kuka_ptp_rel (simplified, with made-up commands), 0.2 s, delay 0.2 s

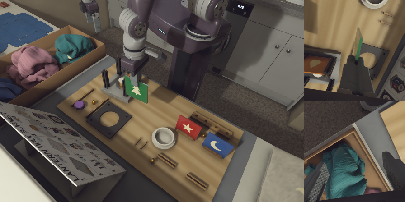R joints 21 22 23 127 -1 9 -21, 313 -288 206, 0 0 -100, 0 100 0, 94. L joints 2 5 44 108 -3 24 -63, 353 202 235, -1 2 -100, 89 45 0, 3. Torso joints 812. Base. Camera 595 617 720, -39 -50 -78, -83 56 6

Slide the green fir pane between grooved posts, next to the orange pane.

R: PTP_REL {A1 -0.04, A2 0.04, A3 -0.01, A4 -0.06, A5 -0.12, A6 0.04, A7 0.15}
L: PTP_REL {A1 -9.45, A2 2.20, A3 -2.29, A4 -3.46, A5 -0.23, A6 3.75, A7 10.49}
L: GRIP(0.0)
